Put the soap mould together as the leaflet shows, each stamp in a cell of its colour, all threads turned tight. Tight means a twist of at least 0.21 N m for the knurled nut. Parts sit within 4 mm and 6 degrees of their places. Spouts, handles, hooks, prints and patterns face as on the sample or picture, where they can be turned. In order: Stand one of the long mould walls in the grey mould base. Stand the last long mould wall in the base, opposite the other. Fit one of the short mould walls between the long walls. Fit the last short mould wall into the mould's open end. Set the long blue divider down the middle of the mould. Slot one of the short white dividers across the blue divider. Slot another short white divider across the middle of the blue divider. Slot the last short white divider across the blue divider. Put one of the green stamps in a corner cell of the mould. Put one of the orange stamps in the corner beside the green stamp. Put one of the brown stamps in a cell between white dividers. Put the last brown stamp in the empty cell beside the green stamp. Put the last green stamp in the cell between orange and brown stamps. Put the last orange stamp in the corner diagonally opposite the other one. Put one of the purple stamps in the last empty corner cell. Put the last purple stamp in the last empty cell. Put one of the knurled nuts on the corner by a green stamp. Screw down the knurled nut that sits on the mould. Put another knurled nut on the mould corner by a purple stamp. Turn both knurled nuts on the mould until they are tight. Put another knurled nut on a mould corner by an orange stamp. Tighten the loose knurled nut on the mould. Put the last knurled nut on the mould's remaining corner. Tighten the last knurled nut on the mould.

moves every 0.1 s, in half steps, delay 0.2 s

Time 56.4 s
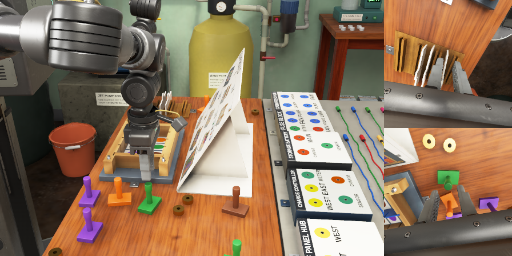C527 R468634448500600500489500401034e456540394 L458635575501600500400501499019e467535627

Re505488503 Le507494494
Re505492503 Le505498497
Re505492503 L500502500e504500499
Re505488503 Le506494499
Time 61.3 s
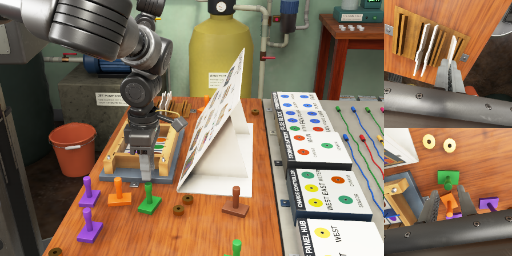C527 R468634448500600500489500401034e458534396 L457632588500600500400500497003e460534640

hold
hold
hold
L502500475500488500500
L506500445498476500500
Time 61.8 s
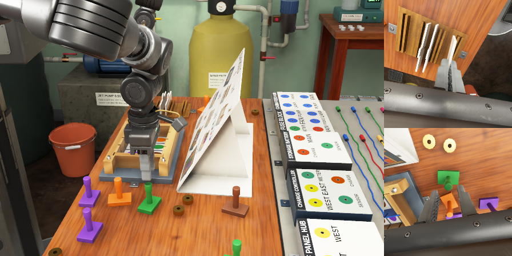C527 R468634448500600500489500401034e458534396 L457629588500600500400500497003e460530640

L508500416500462500500
L508500402500456500500
L508500390500450500500e554504385
L506498384500448500500e548500378
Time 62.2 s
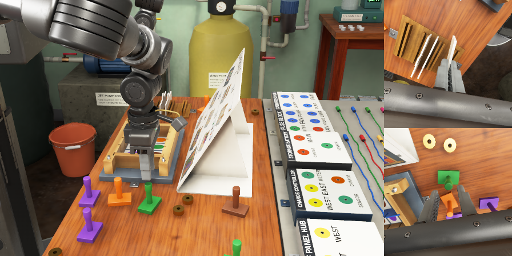C527 R468634448500600500489500401034e458534396 L458629577500600500402500479003e465530632

L507498386500446500500e538500377
L507500386500448500500
L509500385500446498500
L508500383500446498500
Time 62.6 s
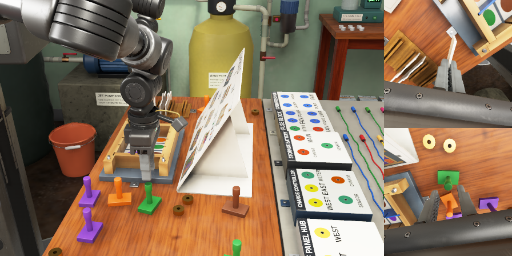C527 R468634448500600500489500401034e458534396 L460629554500600500415500447003e475531608

L507498386498448500500
L507498386498448500500
L509498385500446500500
L509500385500446500500
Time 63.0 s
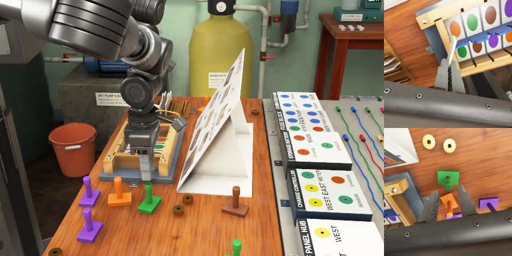C527 R468634448500600500489500401034e458534396 L462629532499600500439500421003e478534586

L507502388500448498500
L508506398500454498500
L505514415500462498500
L504522438500470500500
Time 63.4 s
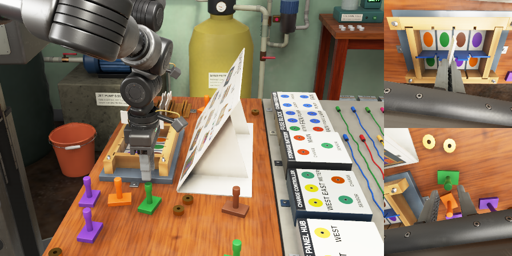C527 R468634448500600500489500401034e458534396 L463629509500600500471500404003e476537566

L502528465498482498500
L503528485498492498500
L502518498
L500508500500500500500
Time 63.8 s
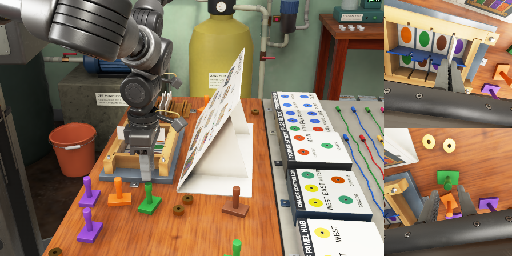C527 R468634448500600500489500401034e458534396 L464634498500600500489500401003e472541554

hold
hold
hold
L500502500
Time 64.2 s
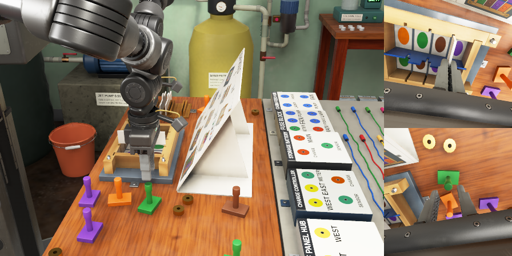C527 R468634448500600500489500401034e458534396 L464636498500600500489500401003e472543553

L498506500
L498512500
L500516500e498506498
L500524500e497510495
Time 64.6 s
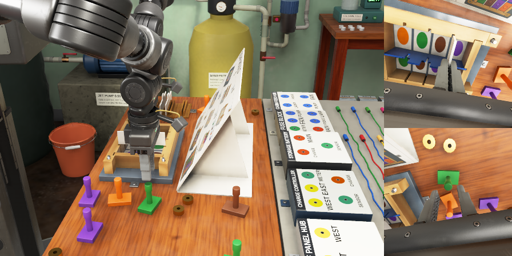C527 R468634448500600500489500401034e458534396 L464636498500600500489500401003e471543553

L500530500
L498526500
L500516500
hold
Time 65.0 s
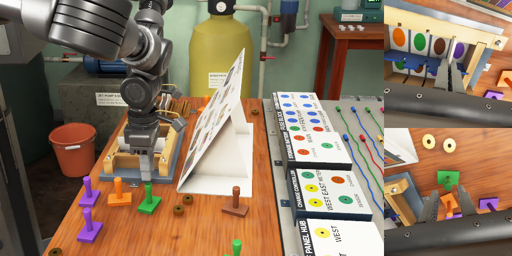C527 R468634448500600500489500401034e458534396 L464641498500600500489500401003e471546552

L500502500
hold
hold
L500506500
L500512500
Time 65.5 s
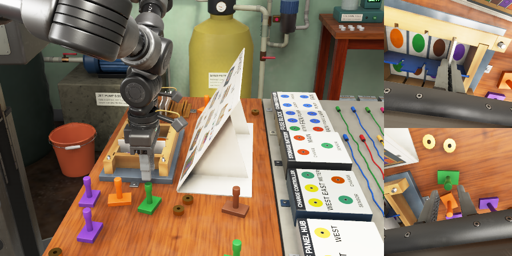C527 R468634448500600500489500401034e458534396 L464643498500600500489500401003e470547552

L500516500
L498518500
L498516500
L500514500
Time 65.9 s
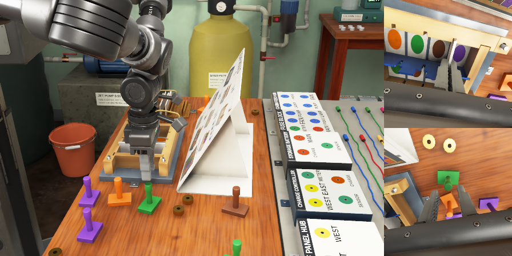C527 R468634448500600500489500401034e458534396 L464645498500600500489500401003e470548552

hold
hold
hold
L500502502500500500513
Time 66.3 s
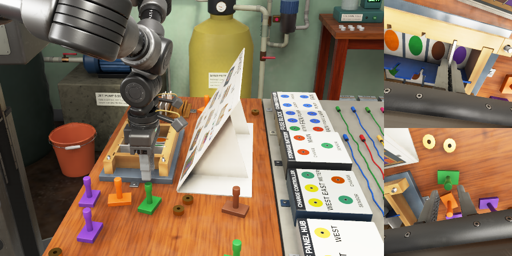C527 R468634448500600500489500401034e458534396 L464647498500600500489500401003e470550551

L500500502
hold
hold
hold
hold
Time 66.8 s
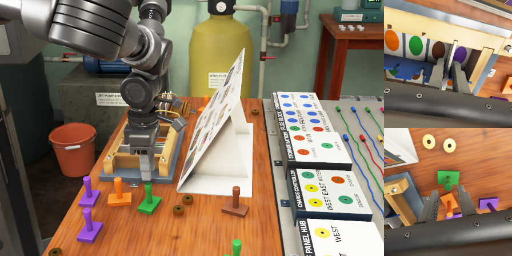C527 R468634448500600500489500401034e458534396 L464647498500600500489500401016e470550552

L498488500
L500468500
L501448504500498500500
L501438514500494500500
L503442532500486500493
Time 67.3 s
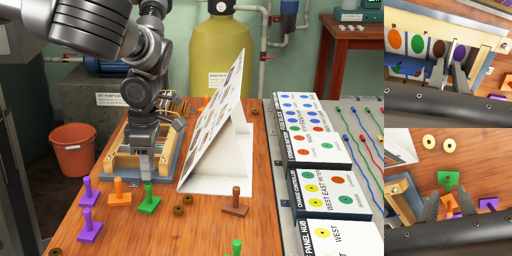C527 R468634448500600500489500401034e458534396 L464643498500600500489500401016e470549552

L507452556500474500500e523456554
L508470580500464502500e524458570
L511486602500454502500e523474593
L512498614500450502500e520494606
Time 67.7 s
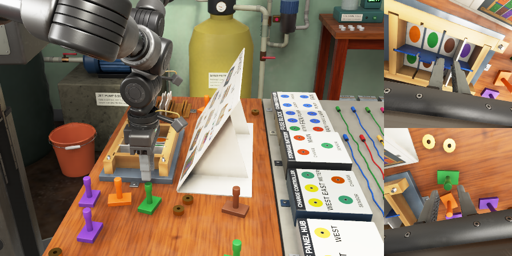C527 R468634448500600500489500401034e458534396 L465633505500600500501500400009e474541559

L512500616500448500500
L512500616500448500500
L512498616500448500500
L512502616500448502500
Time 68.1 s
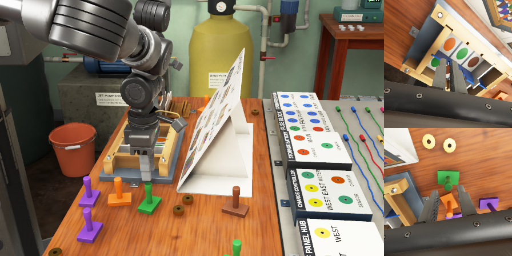C527 R468634448500600500489500401034e458534396 L467632527500600499534499406009e477538578

L512502618502448502500
L512500616502448502500
L512500616502448500500e470494613
L512500614500448500500e463490615
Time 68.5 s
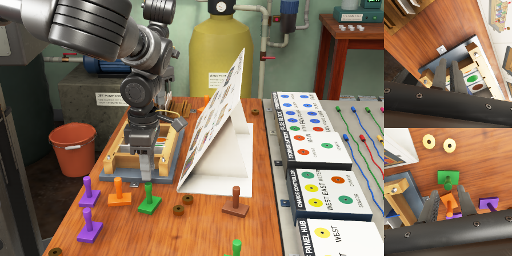C527 R468634448500600500489500401034e458534396 L469632550500600500565500424009e476539602

L512500616500446500500e455492611
L512502616500448500500e449496608
L512500614500448500500e443492603
L510506608500452500500
